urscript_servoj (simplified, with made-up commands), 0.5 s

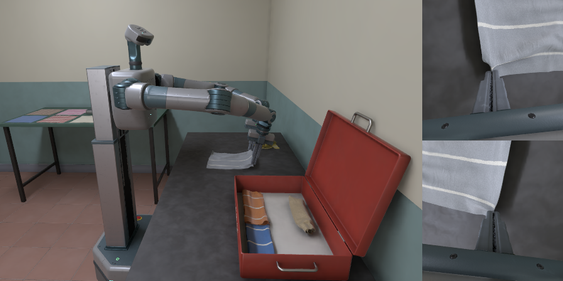R joints 91 17 -112 69 -69 75 -43, 669 -96 43, -21 7 -98, 98 0 -21, 2. L joints 81 20 -92 70 -85 87 -40, 667 103 43, -21 -6 -98, -98 0 21, 2. Torso joints 679. Base. Camera 527 -1507 625, -5 95 -31, 100 5 -1
right: servoj([1.5852, 0.3006, -1.9500, 1.2044, -1.2076, 1.3118, -0.7537])
right: rq_move(251)
left: servoj([1.4085, 0.3510, -1.5974, 1.2223, -1.4888, 1.5233, -0.7042])
left: rq_move(250)
set_torso([0.679])
set_base([0.000, 0.000, 0.0000])

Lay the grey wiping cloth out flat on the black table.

right: servoj([1.5544, 0.2713, -1.9510, 1.1271, -1.2028, 1.3306, -0.7952])
right: rq_move(245)
left: servoj([1.3908, 0.3180, -1.6032, 1.1363, -1.4841, 1.5312, -0.7552])
left: rq_move(255)
set_base([0.000, 0.000, -0.0001])
